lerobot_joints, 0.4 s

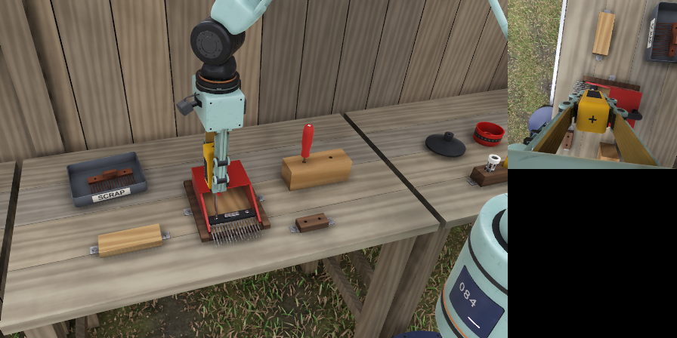R joints 35 34 112 3 33 -40, 621 -396 168, 4 1 -100, 4 -100 -1, 41. Torso joints 148. Base. Camera 807 396 825, -26 -74 -61, -95 31 3
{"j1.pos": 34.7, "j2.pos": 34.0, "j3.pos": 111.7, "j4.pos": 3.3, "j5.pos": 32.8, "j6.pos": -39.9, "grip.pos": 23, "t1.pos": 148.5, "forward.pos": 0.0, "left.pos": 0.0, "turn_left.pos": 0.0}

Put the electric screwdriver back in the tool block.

{"j1.pos": 36.2, "j2.pos": 29.2, "j3.pos": 112.4, "j4.pos": 3.1, "j5.pos": 37.0, "j6.pos": -41.2, "grip.pos": 18, "t1.pos": 149.0, "forward.pos": 0.0, "left.pos": 0.0, "turn_left.pos": 0.0}
